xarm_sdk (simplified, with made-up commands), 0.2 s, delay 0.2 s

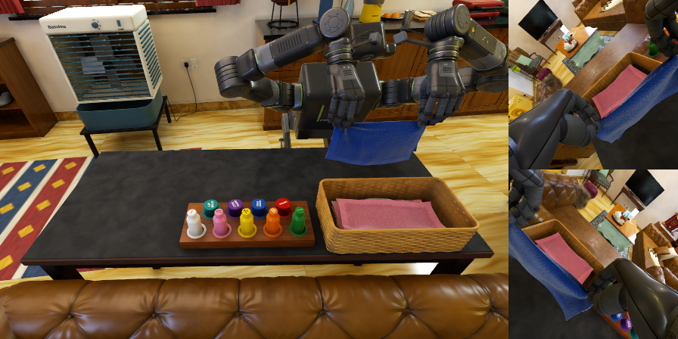R 535 -104 231, 0 0 -100, 99 17 0, 0, tips 13 47 122, 18 58 126, 3 58 126, -13 50 122, -28 52 109. L 538 95 232, 0 0 -100, -98 18 0, 0, tips 17 -45 121, 21 -60 126, 3 -56 125, -13 -51 122, -28 -53 109. Base. Camera 1133 -343 572, -77 0 -64, 2 100 -2
right.set_servo_cartesian([535.3, -104.2, 231.1, 179.9, 0.2, 99.6])
right.set_gripper_position(0)
right.move_thumb(12.6, 46.8, 121.5)
right.move_index(18.0, 58.3, 126.1)
right.move_middle(2.7, 58.4, 126.3)
right.move_ring(-12.7, 50.3, 121.7)
right.move_little(-28.0, 51.6, 109.5)
left.set_servo_cartesian([537.6, 94.7, 232.4, -179.9, -0.1, -100.3])
left.set_gripper_position(0)
left.move_thumb(16.7, -45.1, 121.5)
left.move_index(20.6, -60.5, 126.1)
left.move_middle(3.4, -55.9, 125.0)
left.move_ring(-12.9, -51.2, 121.8)
left.move_little(-27.7, -52.8, 109.5)
base.move(0.0, 0.0, 0.0)

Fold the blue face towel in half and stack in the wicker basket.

right.set_servo_cartesian([535.5, -106.2, 230.7, 179.9, 0.2, 99.6])
right.move_thumb(19.2, 71.5, 107.8)
right.move_index(19.8, 36.9, 117.0)
right.move_middle(4.6, 46.8, 120.6)
right.move_ring(-12.7, 51.1, 121.7)
right.move_little(-27.9, 51.6, 109.5)
left.set_servo_cartesian([537.8, 93.0, 232.4, -180.0, 0.0, -100.3])
left.move_thumb(19.5, -70.0, 107.8)
left.move_index(19.7, -38.3, 116.9)
left.move_middle(4.3, -47.0, 120.8)
left.move_ring(-12.9, -51.1, 121.8)
left.move_little(-27.7, -53.2, 109.5)
base.move(0.2, 1.0, 0.0)
